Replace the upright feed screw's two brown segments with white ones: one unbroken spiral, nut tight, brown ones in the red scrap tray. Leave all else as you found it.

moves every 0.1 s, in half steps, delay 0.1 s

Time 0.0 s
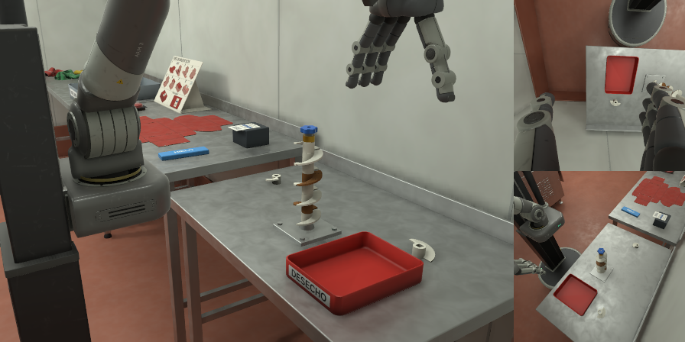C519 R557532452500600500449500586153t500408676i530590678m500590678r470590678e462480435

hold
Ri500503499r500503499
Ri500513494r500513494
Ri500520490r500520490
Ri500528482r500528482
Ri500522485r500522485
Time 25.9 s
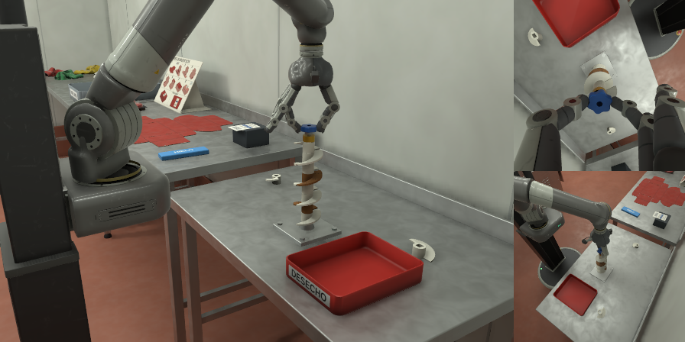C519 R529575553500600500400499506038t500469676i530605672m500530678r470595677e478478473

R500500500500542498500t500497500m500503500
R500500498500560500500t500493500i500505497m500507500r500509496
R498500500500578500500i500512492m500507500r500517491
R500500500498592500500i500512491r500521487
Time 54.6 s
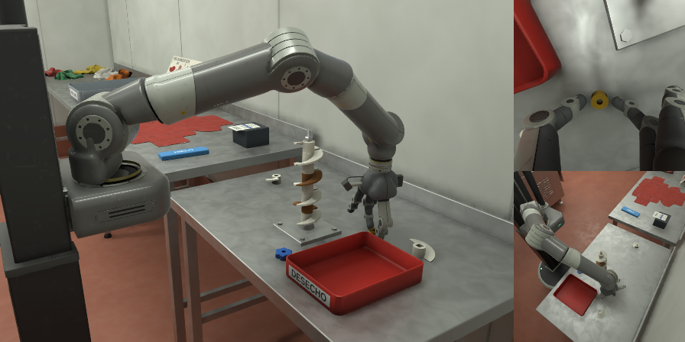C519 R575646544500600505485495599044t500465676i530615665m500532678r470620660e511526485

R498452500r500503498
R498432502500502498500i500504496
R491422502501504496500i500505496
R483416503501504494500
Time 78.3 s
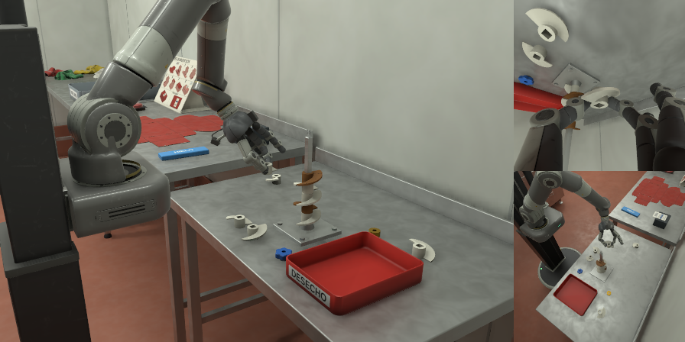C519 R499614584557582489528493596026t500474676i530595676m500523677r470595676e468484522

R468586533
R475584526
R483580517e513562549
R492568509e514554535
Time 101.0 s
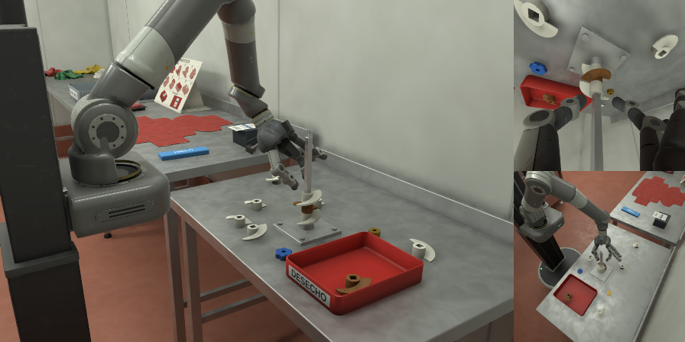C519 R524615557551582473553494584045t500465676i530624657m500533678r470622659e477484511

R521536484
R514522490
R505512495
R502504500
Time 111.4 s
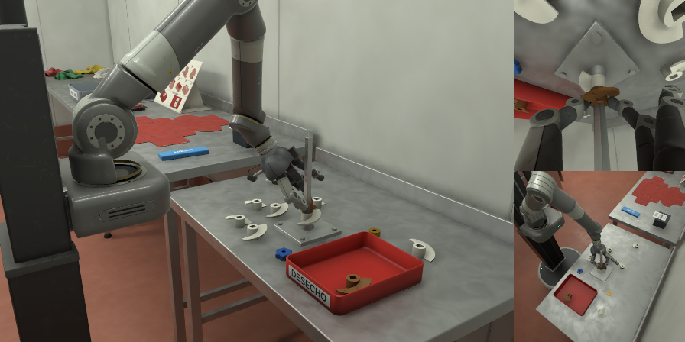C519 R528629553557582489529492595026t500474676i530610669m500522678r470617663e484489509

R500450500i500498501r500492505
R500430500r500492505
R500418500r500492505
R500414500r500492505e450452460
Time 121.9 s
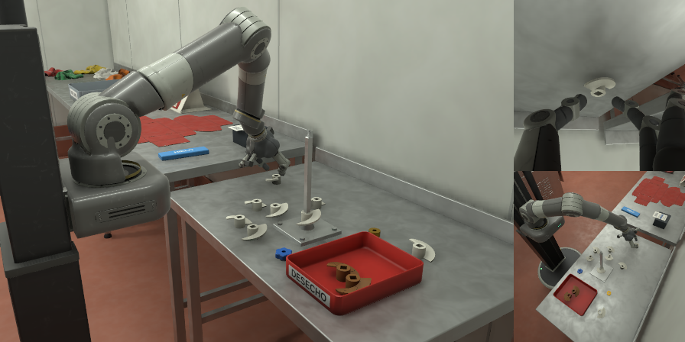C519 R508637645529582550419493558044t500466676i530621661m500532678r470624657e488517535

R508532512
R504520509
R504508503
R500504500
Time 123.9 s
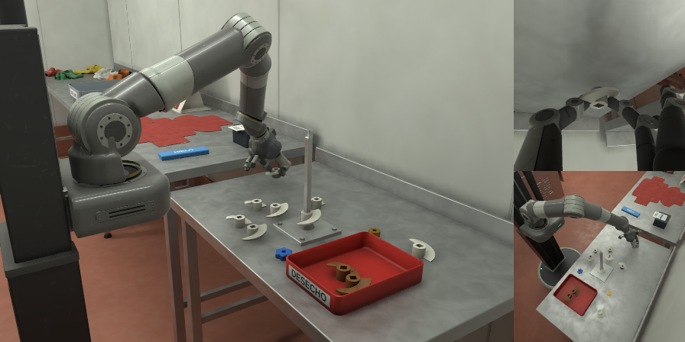C519 R510636647529582550420493559026t500473676i530609670m500522677r470608670e489519537

R509418451500520502500r500493504
R510424437500526500500
R512428425500530500500i500496502
R513430421498532500500e474430453
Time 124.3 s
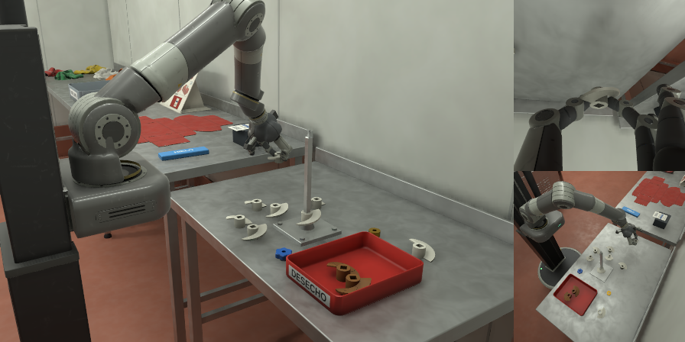C519 R512619635537581545431492572026t500473676i530604672m500522677r470601674e485504528

R515428419498534500500i500497501r500498501
R515430421498534502500i500497501m500478492
R514430423498532502500i500496502r500498501
R515430421498532500500i500495502
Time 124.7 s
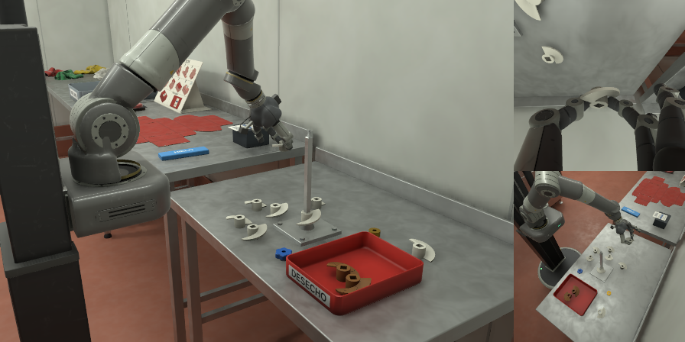C519 R516603618546582534450492586026t500473676i530600674m500522678r470599675e478488517

R515428421498534500500
R514428423500534500500
R515430421500534500500e454458453
R515432419498534502500
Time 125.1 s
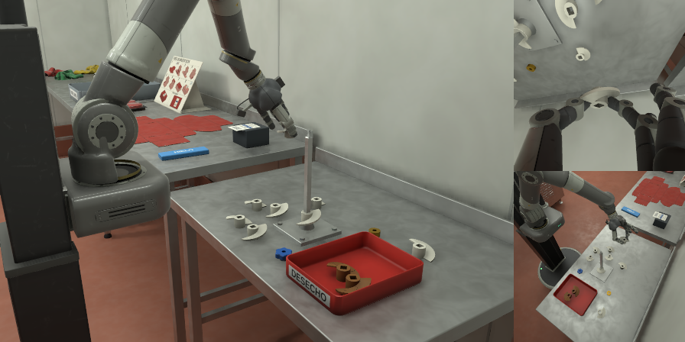C519 R519587600554581522473492596026t500474676i530595676m500522678r470598675e467475506

R517434418498534502500
R518440414498534500500
R517450408498534500500
R520460404498534500500
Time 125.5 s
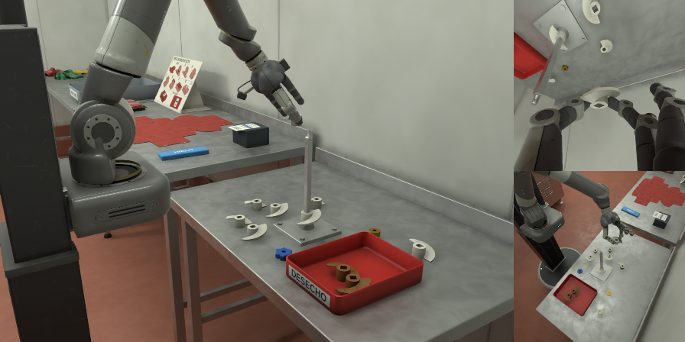C519 R522573581557582508498492600026t500474676i530595676m500522678r470598675e455467497

R520468404498534502500
R518480412500532502500
R516488424500526500500
R512494445498518500500
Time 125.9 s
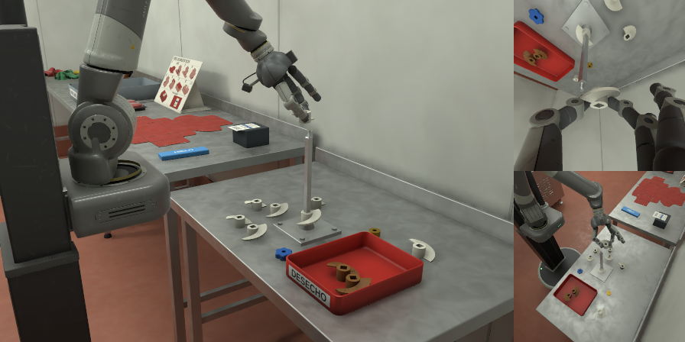C519 R526567560557582494522492597026t500474676i530595676m500522678r470598675e444462491

R508498469498512500500
R505500485
R501500496
hold
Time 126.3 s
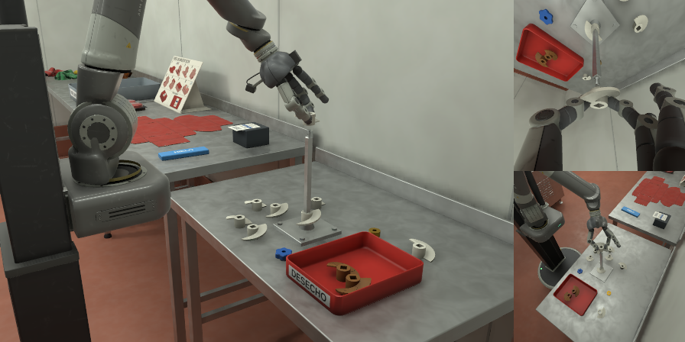C519 R528567554556582489529493595026t500474676i530595676m500522678r470598675e442462489

hold
R500508500498504502500
R500518498498508502500
R502528500498506502500
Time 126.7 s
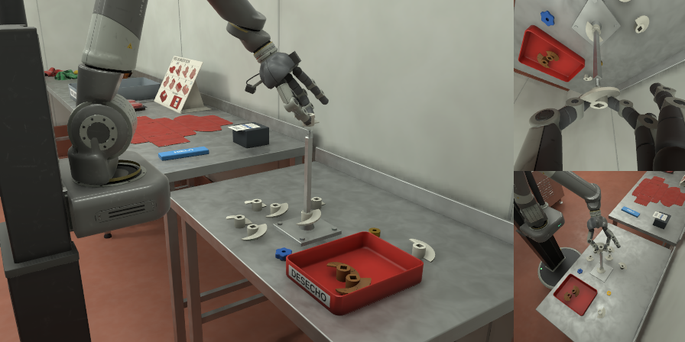C519 R528568554556582487531494595026t500474676i530595676m500522678r470598675e443462490

R500534500500504502500e534510504
R500536498
R500540498
R500550502
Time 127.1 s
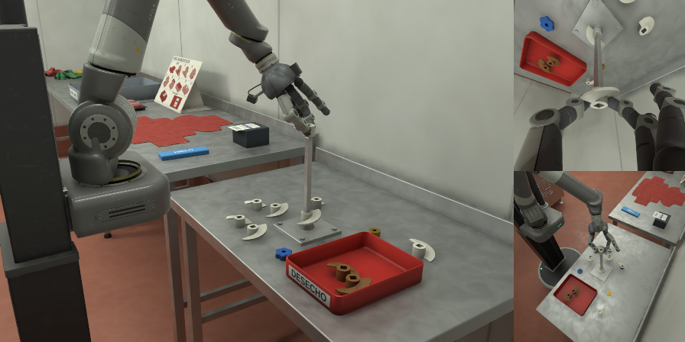C519 R528576553555583485534494594026t500474676i530595676m500522678r470598675e450464491

R500562500
R500574500
R498582500
R498584500
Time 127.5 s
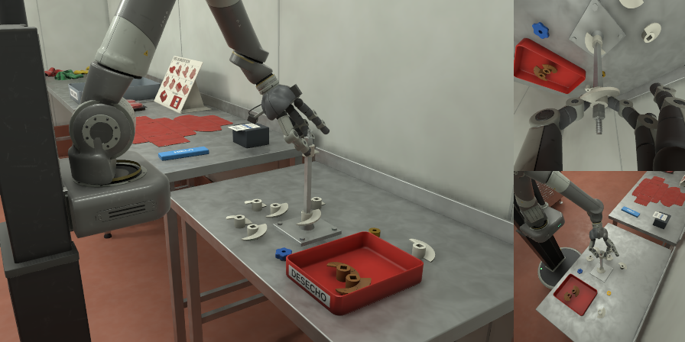C519 R528591554555583485534495594026t500474676i530595676m500522678r470598675e458468495

R500584500e556538525
R500582500e556540527
R498584500e553542530
R498582500
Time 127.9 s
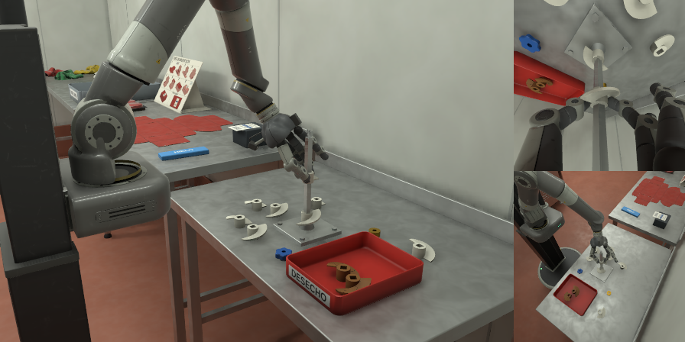C519 R528610554555582485534495594026t500474676i530595676m500522678r470598675e471476501

R500578500
R500564500
R498548500
R498532500
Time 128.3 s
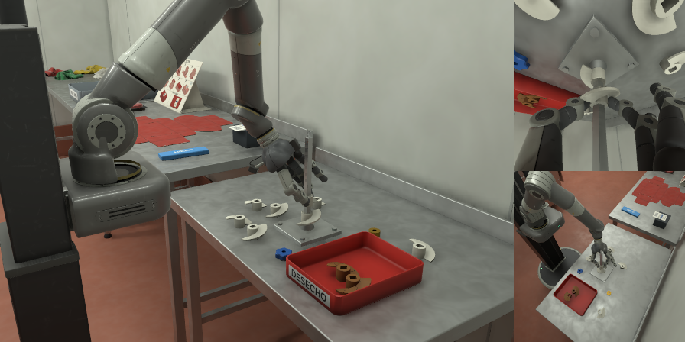C519 R528626553555582485534495594026t500474676i530595676m500522678r470598675e481486509

R500518500
R500508500
hold
hold
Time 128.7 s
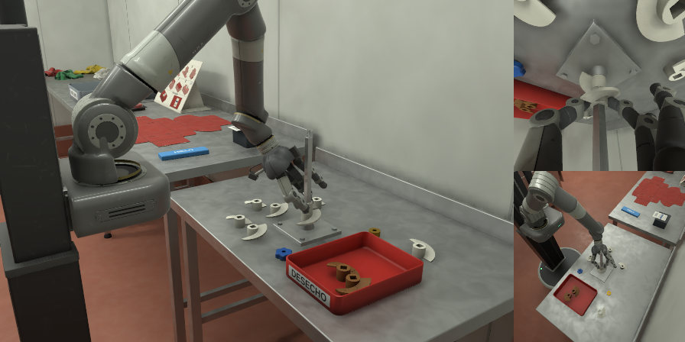C519 R528630553555582486533494594026t500474676i530595676m500522678r470598675e483489511

Rt500512496m500483494r500499500
Rt500504499m500494499
Rt500499500m500501500r500501500
Rt500498500m500502500r500501500
Rt500497500m500503500
Rt500496500m500503500
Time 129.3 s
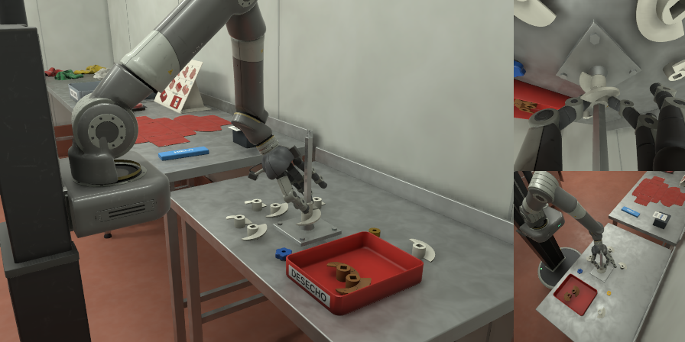C519 R528630553555583486533494594030t500472676i530595676m500525678r470599675e483489511

Rt500493500i500514492m500507500r500512492
Rt500495500i500517491r500515491
Ri500517490r500516490
Ri500515490r500516489
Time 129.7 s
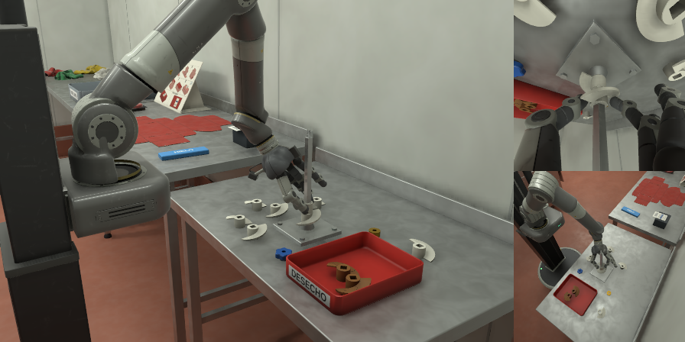C519 R528630554555583486533494594041t500466676i530605671m500530678r470607670e483489511

R500498500i500513490r500511491
R494492501i500510492r500508493
R487482504i500506495r500505496
R476466510
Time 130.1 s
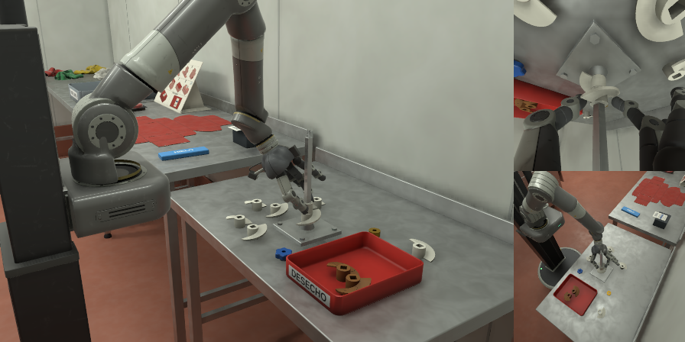C519 R527629554555583486533494594044t500465676i530621660m500532678r470622659e483489510

R467454516
R458460529500504500500i500501499e475482504
R456476541498510500500
R457504557498514500500
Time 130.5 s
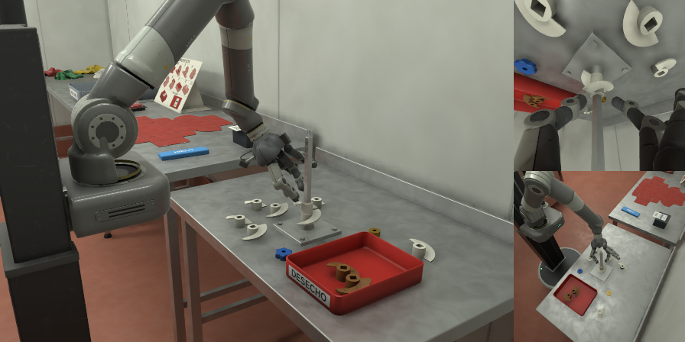C519 R520621557555582485534494594044t500465676i530624657m500532678r470625657e477484510

R456528571500516500500
R460544576498518500500
R462548576498520500500
R467544567500518498500e505564570
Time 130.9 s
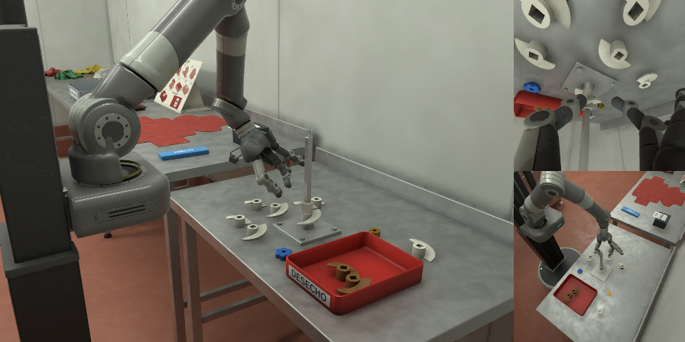C519 R511625572552582478546495589044t500465676i530625657m500532678r470625657e477492524

R472536554500514498500e502554553
R481524537500508500500
R490514523500504500500
R496506509
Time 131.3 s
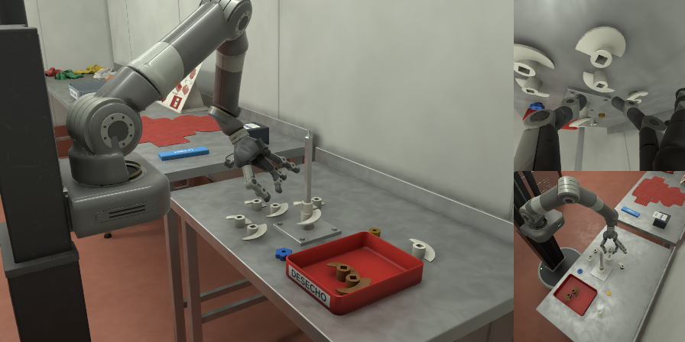C519 R504633584550582471556495583044t500465676i530625657m500532678r470625657e477504537

R498502502502500500500
hold
hold
R504508499500498500500
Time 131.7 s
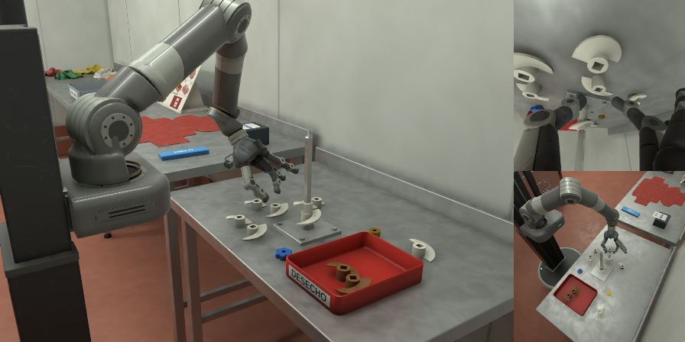C519 R504634585550582471557495582044t500465676i530625657m500532678r470625657e477505539

R507518495500496500500
R512532492500496500500
R514540490500496500500
R512536492
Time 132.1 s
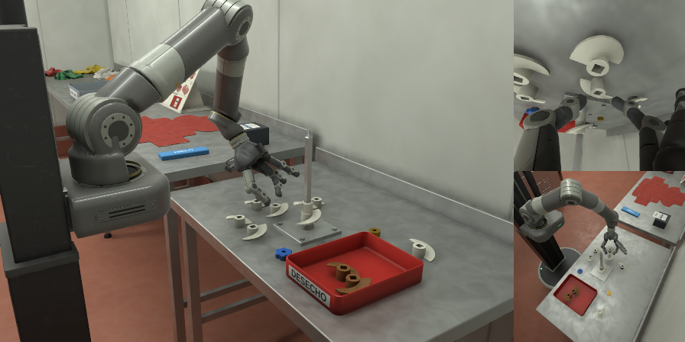C519 R505638584550582472555495584044t500465676i530625657m500532678r470625657e478507539

R507522495
R503510496
hold
R500500500
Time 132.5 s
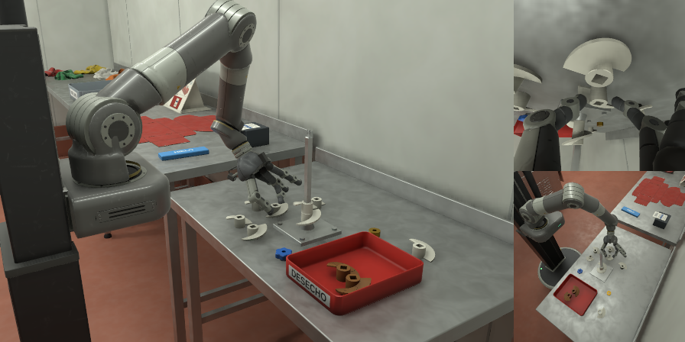C519 R507644583551582472554495584044t500465676i530625657m500532678r470625657e480511540

R500500500
Rt500504500m500495500
Rt500512500m500487500
Rt500512500
Rt500512500m500488500
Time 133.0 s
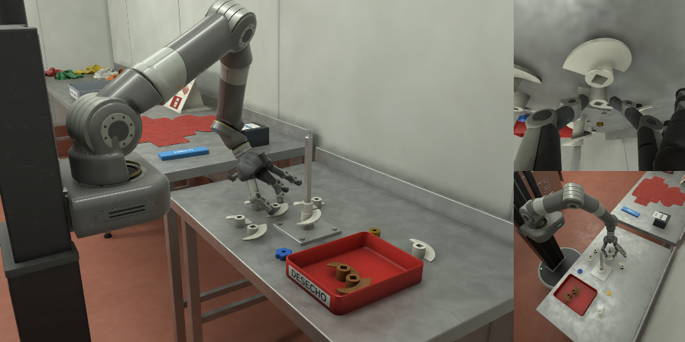C519 R507644583551582473554495584031t500471676i530625657m500525679r470625657e480511540

Rt500502499i500499501m500495498
Rt500507496i500494505m500485493r500496503
Rt500512494i500493506m500476489r500493506
Rt500514494i500492506r500493506
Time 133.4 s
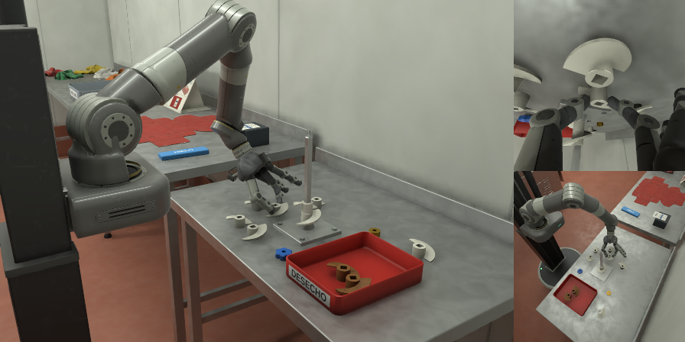C519 R507644583551582473554495584027t500473676i530622659m500523678r470622659e480511540

R500498500t500516495i500492506m500477491r500492506
R500488500t500516495i500492506r500492506
R500476500i500492505r500492506
R501456496i500492505r500492505
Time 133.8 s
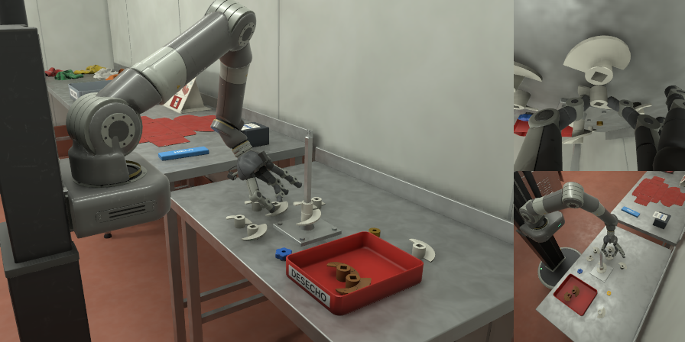C519 R507642583551582473554495584026t500473675i530612666m500522678r470613666e480510540

R499438494i500492505r500492505e493456470
R500422488i500492505r500493504e491446462
R504416478i500492505r500492504
R503412470i500491504
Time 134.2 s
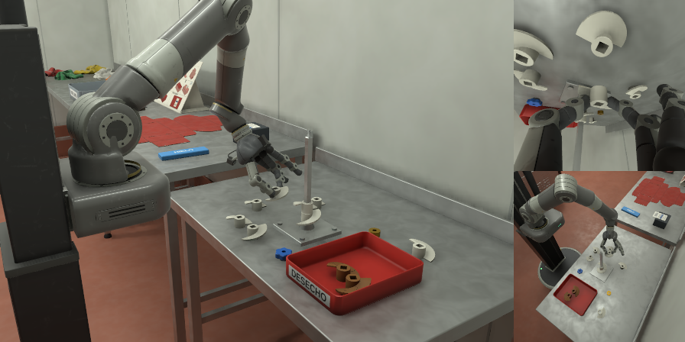C519 R507627581551582473554495584026t500473675i530603672m500522678r470604672e478501534

R505410462r500494503
R506408458i500495502r500494503
R506408458e465438435
R506408458e461442436
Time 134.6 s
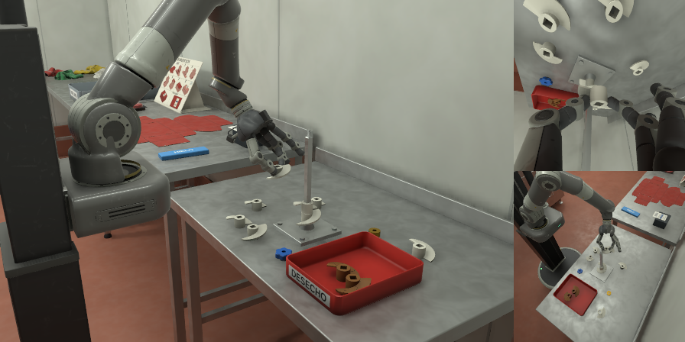C519 R508607573551582473553494584026t500473675i530595676m500522678r470597676e471485521

R506408458e452444438
R506408458e446448441
R506408458e439452444
R510410459e436458448
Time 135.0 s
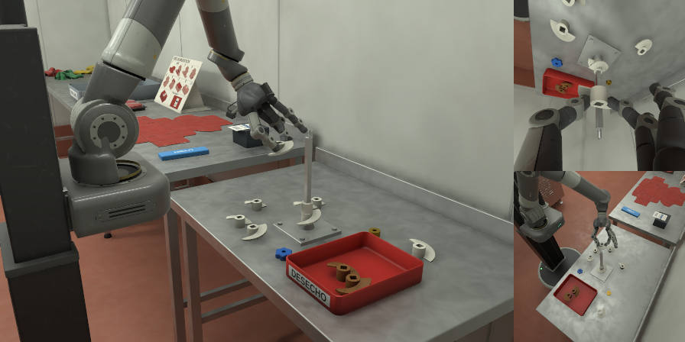C519 R509587563551582473553494584026t500473675i530594676m500522678r470595676e461472506

R515412460
R532426467
R551444475
R566468486
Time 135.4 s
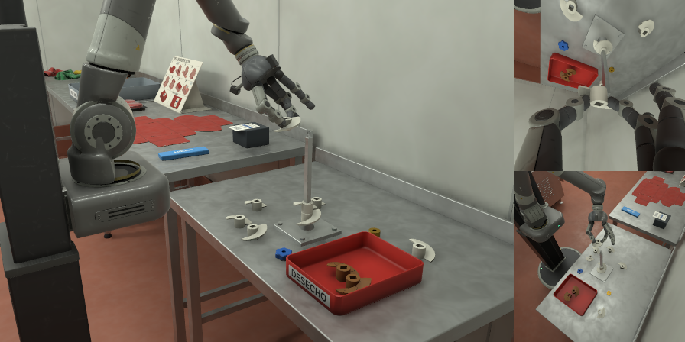C519 R515569555551582473553495584026t500473675i530594676m500522678r470595676e447464495

R566488494498502500500
R551498497
R530502502
R512502500
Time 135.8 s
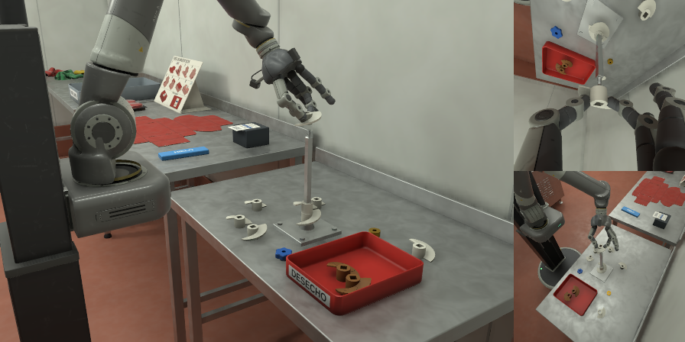C519 R527566554550582472554496584026t500473675i530594676m500522678r470595676e451465495

hold
hold
R500498500
R500500500
R500510500498498500500
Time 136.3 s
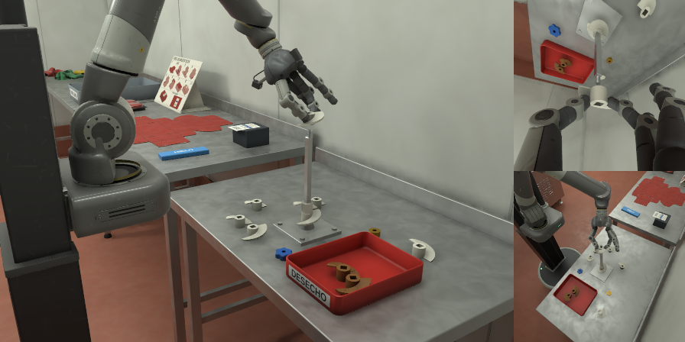C519 R528566554551582472554495584026t500473675i530594676m500522678r470595676e452466495

R500520500
R500528500498498500500
R500534498
R500540500
